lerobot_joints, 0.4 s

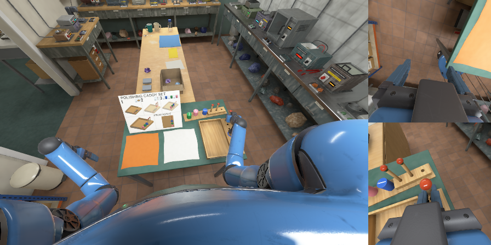R joints 33 7 85 20 -45 -26, 582 -474 94, 74 -19 -64, -25 -97 0, 11. L joints 40 15 100 0 -115 -40, 410 492 156, 0 0 -100, 0 -100 0, 94. Torso joints 836. Base. Head -12 57. Camera 99 -15 869, 53 -11 -84, -21 -98 0
{"right_j1.pos": 32.6, "right_j2.pos": 6.8, "right_j3.pos": 85.0, "right_j4.pos": 19.6, "right_j5.pos": -44.8, "right_j6.pos": -25.8, "right_grip.pos": 12, "left_j1.pos": 40.0, "left_j2.pos": 14.6, "left_j3.pos": 100.4, "left_j4.pos": 0.0, "left_j5.pos": -115.0, "left_j6.pos": -40.0, "left_grip.pos": 100, "t1.pos": 836.1, "forward.pos": 0.0, "left.pos": 0.0, "turn_left.pos": 0.0, "pan.pos": -12.0, "tilt.pos": 57.1}

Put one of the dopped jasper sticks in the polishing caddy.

{"right_j1.pos": 32.5, "right_j2.pos": 6.2, "right_j3.pos": 83.2, "right_j4.pos": 20.4, "right_j5.pos": -42.5, "right_j6.pos": -26.9, "right_grip.pos": 9, "left_j1.pos": 40.0, "left_j2.pos": 14.6, "left_j3.pos": 100.4, "left_j4.pos": 0.0, "left_j5.pos": -115.0, "left_j6.pos": -40.0, "left_grip.pos": 100, "t1.pos": 836.1, "forward.pos": -0.1, "left.pos": -0.1, "turn_left.pos": 0.0, "pan.pos": -12.0, "tilt.pos": 57.1}
